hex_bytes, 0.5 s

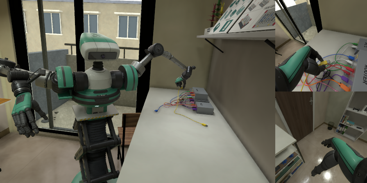R -365 353 655, 46 88 7, 14 1 -99, 96, tips 15 -12 123, 21 106 124, 4 106 125, -13 107 122, -28 104 102. L 421 417 1586, 32 91 28, 68 -1 -73, 3, tips 16 -34 124, 17 -59 125, 6 -45 63, -10 -42 56, -22 -42 51. Base. Camera 568, 2 29 96, 100 -5 0

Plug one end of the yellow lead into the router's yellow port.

800800800800800800000800800800800800800800800800800800800800800800B0066794060881EC15FFF800800800800800800800800800800800800800800800800800800
